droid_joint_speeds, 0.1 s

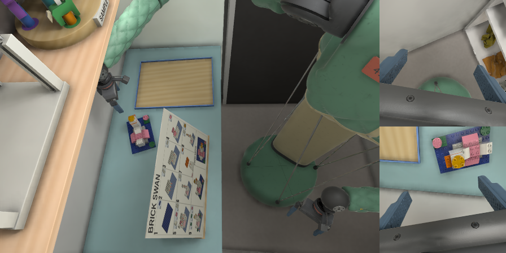R joints -46 69 33 104 72 -80 -143, 456 -777 252, 0 0 -100, 58 82 0, 110. L joints -17 36 -46 121 -16 -66 61, 362 143 -11, 50 0 -86, 0 -100 0, 110. Torso joints 915. Base. Camera 595 -147 1049, -26 -33 -91, -62 77 -11

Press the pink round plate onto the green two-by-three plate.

done
